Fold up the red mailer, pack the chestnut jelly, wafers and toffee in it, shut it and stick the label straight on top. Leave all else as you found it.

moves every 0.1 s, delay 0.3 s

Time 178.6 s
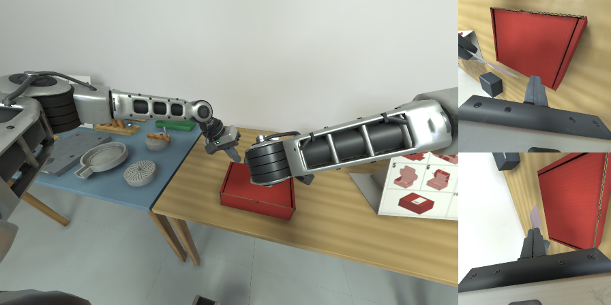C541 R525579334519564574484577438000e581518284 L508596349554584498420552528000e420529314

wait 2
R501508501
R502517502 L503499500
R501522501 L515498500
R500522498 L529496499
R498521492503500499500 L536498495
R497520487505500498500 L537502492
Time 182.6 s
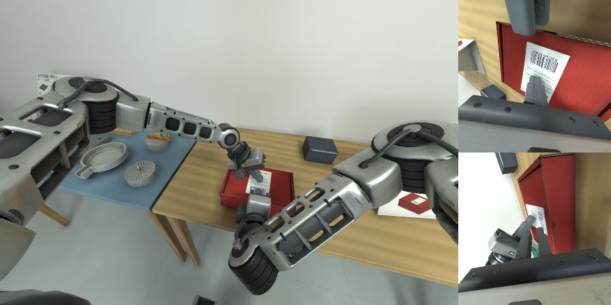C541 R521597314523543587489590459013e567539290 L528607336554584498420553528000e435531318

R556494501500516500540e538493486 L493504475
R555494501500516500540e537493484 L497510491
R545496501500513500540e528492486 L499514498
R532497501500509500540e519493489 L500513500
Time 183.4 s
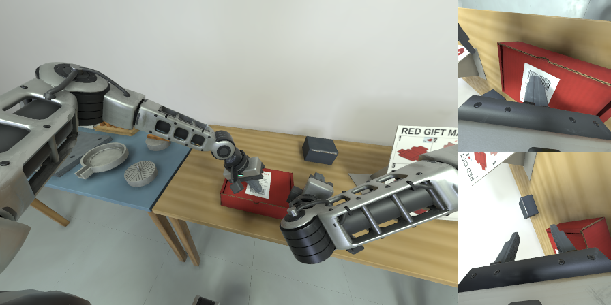C541 R559589315553542573475591466078e591530281 L525608327554584498420553529000e433526317

L500465501
L497455501500499500500
L485456505500496500500
L472463509500493500540e468479485
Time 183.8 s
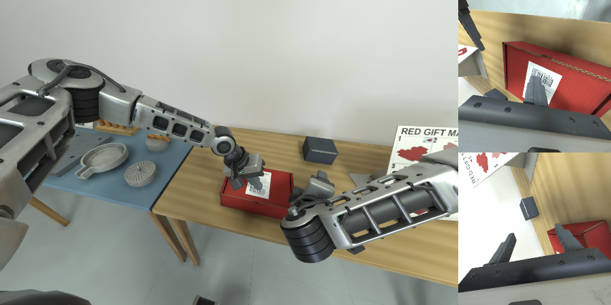C541 R559589314554542573475591466080e592530280 L525603326554584498420552528000e432525316

L461473513500490500540e463484482
L455481515500488500540e460492480
L453484516500487500540e460497478
L455486515500488500500e463499477
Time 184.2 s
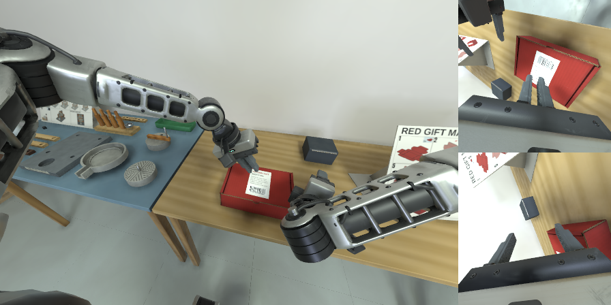C541 R559588314554542573475591466080e592530280 L516585329554584503418552522027e423515312

L463488512500490500500e471500480
L474492508499493500500
L487496504
R500500500 L496499502500499501500
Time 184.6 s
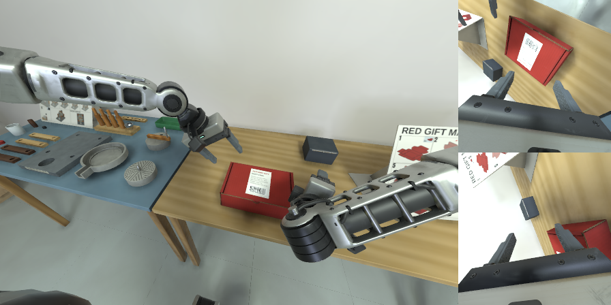C541 R559588314554542573475591466080e592530280 L497578336553584513415553507081e405513303

hold
hold
hold
hold
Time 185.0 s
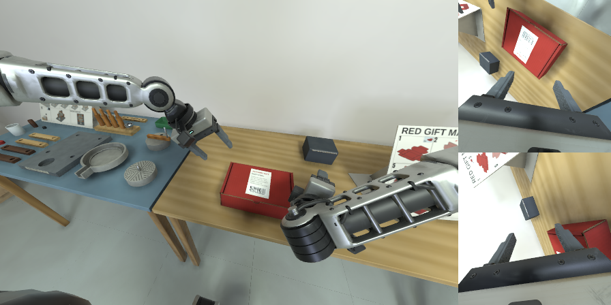C541 R559588314554542573475591466080e592530280 L491576338552584515415552502081e400513299

hold
hold
hold
hold
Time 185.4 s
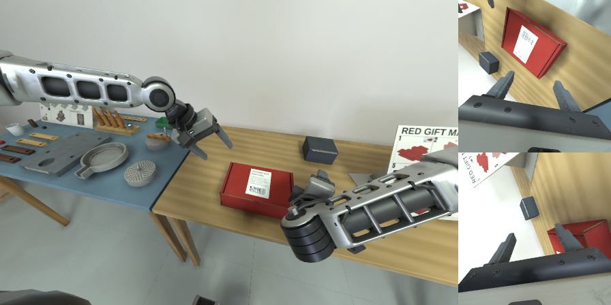C541 R559588314554542573475591466080e592530280 L491576338552584515415552502081e400513299

hold
hold
hold
hold
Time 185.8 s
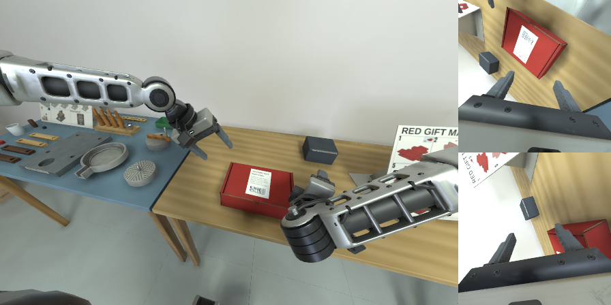C541 R559588314554542573475591466080e592530280 L491576338552584515415552502081e400513299

done
